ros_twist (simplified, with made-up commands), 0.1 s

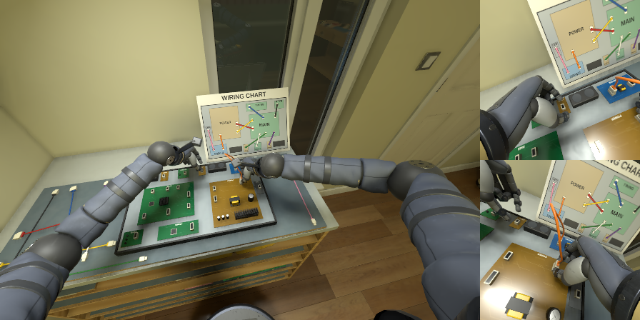R 573 -68 66, 0 30 -95, 100 2 1, 3, tips 14 34 124, 16 59 125, 7 45 63, -10 43 56, -22 42 51. L 637 94 94, 3 -37 -93, -100 -8 0, 15, tips 15 -26 125, 15 -69 125, 6 -43 74, -10 -40 66, -22 -39 60. Base. Camera 128 -10 626, 70 -8 -71, -11 -99 0

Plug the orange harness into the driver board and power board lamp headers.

right_twist: {linear: {x: -0.005, y: -0.001, z: -0.008}, angular: {x: 0.01, y: -0.23, z: 0.04}}
right_gripper: {position: 0.000}
right_thumb: {thumb_x: 0.000, thumb_y: 0.000, thumb_z: 0.000}
right_index: {index_x: 0.000, index_y: 0.000, index_z: 0.000}
right_middle: {middle_x: 0.000, middle_y: 0.000, middle_z: 0.000}
right_ring: {ring_x: 0.000, ring_y: 0.000, ring_z: 0.000}
right_little: {little_x: 0.000, little_y: 0.000, little_z: 0.000}
left_twist: {linear: {x: 0.000, y: 0.000, z: 0.000}, angular: {x: 0.00, y: 0.00, z: 0.00}}
left_gripper: {position: 0.015}
left_thumb: {thumb_x: 0.000, thumb_y: 0.000, thumb_z: 0.000}
left_index: {index_x: 0.000, index_y: 0.000, index_z: 0.000}
left_middle: {middle_x: 0.000, middle_y: 0.000, middle_z: 0.000}
left_ring: {ring_x: 0.000, ring_y: 0.000, ring_z: 0.000}
left_little: {little_x: 0.000, little_y: 0.000, little_z: 0.000}
cmd_vel: {linear: {x: 0.000, y: 0.000}, angular: {z: 0.00}}
